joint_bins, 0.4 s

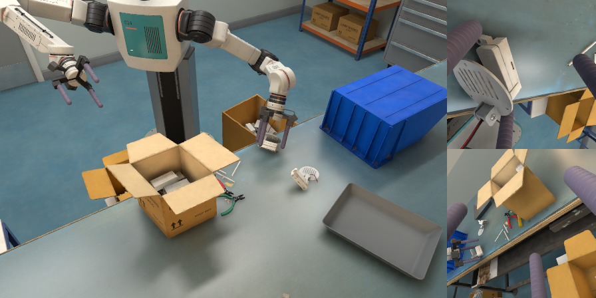R joints 131 54 46 135 -16 25 107, 574 -15 277, 63 74 -23, 77 -64 5, 116. L joints 141 138 56 121 44 95 30, 410 589 41, 54 -10 -83, 77 -33 54, 110. Torso joints 637. Camera 1407 649 905, -72 -17 -67, -22 97 -1

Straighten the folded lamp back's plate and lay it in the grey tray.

128 128 128 128 128 128 128 255 128 129 129 128 128 128 128 154 128
